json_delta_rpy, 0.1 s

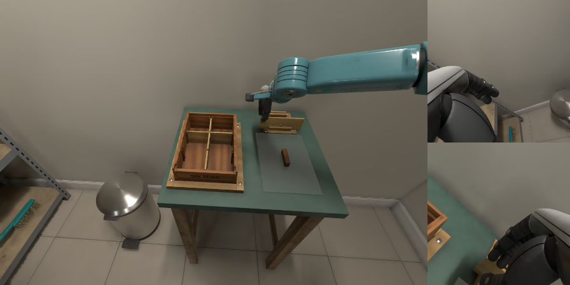R 615 -354 92, 6 -3 -100, 91 -41 7, 18, tips 15 31 124, 21 63 125, 4 63 125. L 438 360 472, 0 0 -100, -100 0 0, 96, tips 15 12 123, 21 -106 124, 4 -106 125. Base. Head -20 46. Camera 197 -28 481, 66 -24 -71, -35 -94 0

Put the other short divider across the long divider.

{"right": {"position": {"x": -1.6, "y": -21.6, "z": -2.4}, "grip": 0.19}}
